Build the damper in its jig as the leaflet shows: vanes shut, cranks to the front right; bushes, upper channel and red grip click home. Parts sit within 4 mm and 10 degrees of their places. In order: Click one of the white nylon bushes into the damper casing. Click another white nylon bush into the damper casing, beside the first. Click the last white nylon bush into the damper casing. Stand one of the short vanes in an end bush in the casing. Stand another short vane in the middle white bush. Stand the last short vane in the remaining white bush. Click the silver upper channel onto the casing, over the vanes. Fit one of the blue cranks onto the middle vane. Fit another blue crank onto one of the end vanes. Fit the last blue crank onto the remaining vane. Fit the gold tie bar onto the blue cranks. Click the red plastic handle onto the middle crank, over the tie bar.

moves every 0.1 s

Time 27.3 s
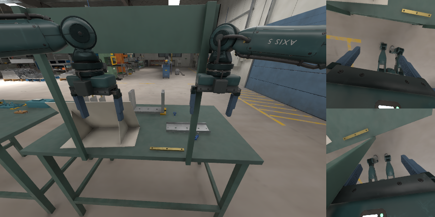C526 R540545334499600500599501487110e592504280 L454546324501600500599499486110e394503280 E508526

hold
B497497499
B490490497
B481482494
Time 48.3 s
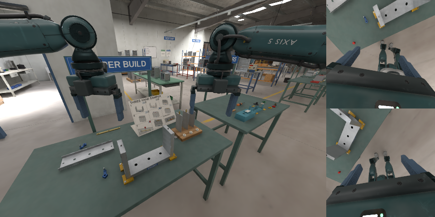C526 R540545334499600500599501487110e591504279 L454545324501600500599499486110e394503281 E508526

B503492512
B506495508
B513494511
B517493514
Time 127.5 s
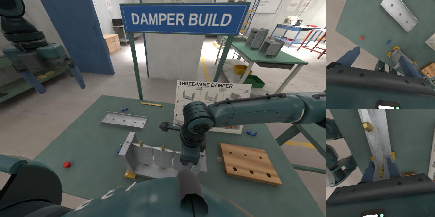C542 R520603296499600500519500598035e595539292 L417552330501600500597499525110e375523273 E511542

R500494500 L500503502500502500500
R500486500 L501506504500505500500
R500474500 L502513508499510500500
R501466500 L503520511499515500500
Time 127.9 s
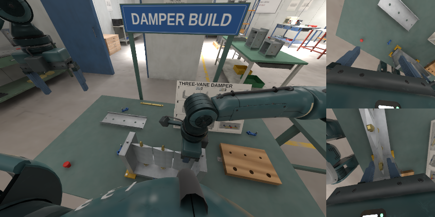C542 R520595296499600501519500598035e596536292 L418555333501600499599499514110e376523274 E511542

R504466500500501500500 L503525513499518500500
R509471500500504501500 L503528513500519500500
R521477501500509502500 L503529513500519500500
R534481502501513503500 L504529513499520500500
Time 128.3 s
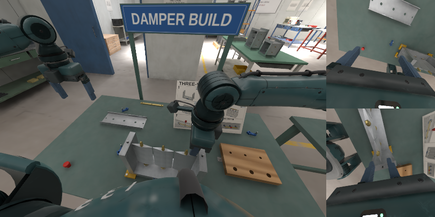C542 R527583296497600501528500596035e601530288 L419567338501600498599499487110e377524277 E511542

R544482502501516504500e545494462 L504528514499520500500
R548483501501518504500 L504528514500519500500
R549484501502518504500 L503529513500519501500
R550485501502518503500 L503529514499520501500e506507514
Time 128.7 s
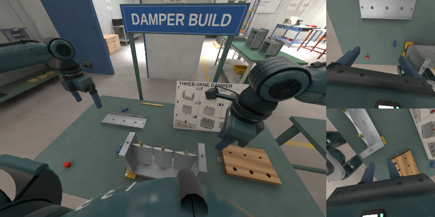C542 R547576297491599505551500586035e620529270 L421580344499600497591500459110e379525282 E511542

R551486501502518503500 L504528515499520500500e507508515
R551486500502518503500 L504528515500520500500e507508514
R550488497503518503500 L505527515500520501500e509504515
R551489494503518503500 L506527516500519501500e512502518
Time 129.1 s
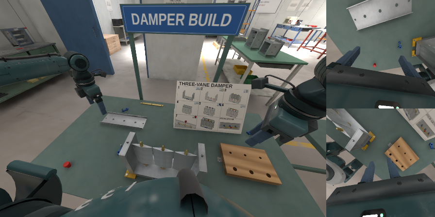C542 R569571296488599512572500569035e632532247 L423592350497600497575500434110e382528289 E511542

R551490493503518502500 L507527517500519501500e513502518
R551491492503518502500 L507526517500520500500e514504519
R551493490504519502500 L507525518500520500500e514505518
R552494490504519502500 L507525518500519501500e516505519
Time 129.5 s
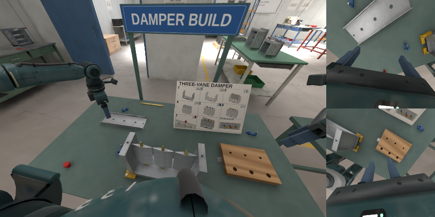C542 R591567292489597520588500548035e636536224 L426603358496600497554500416110e388529297 E511542

R552495490504518501500 L508525518500519501500
R552495490504517501500 L508526518500520501500
R548497490504517501500 L508526518500520500500
R542499490503515501500 L508525518500520501500
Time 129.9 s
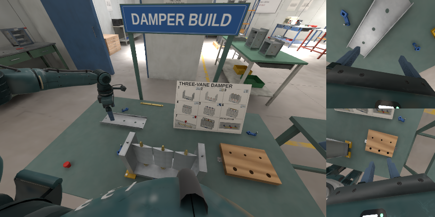C542 R612565288492596528597501524035e634541207 L429614365494600498527500404110e395533304 E511542

R530502493502511500500 L508525518500520501500
R518503497501507500500 L508525518500520501500
R508502499 L507526518500519500500
L507526517501519500500
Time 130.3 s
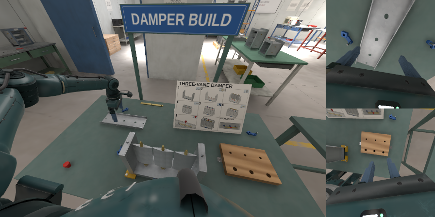C542 R619566286494595530599501516035e632542201 L432624373493600500499500400110e404539311 E511542

L506523513501517501500e517512511
L505519510500513501500e515510508
L503517506500508500500e510510505
L501515503e506507502
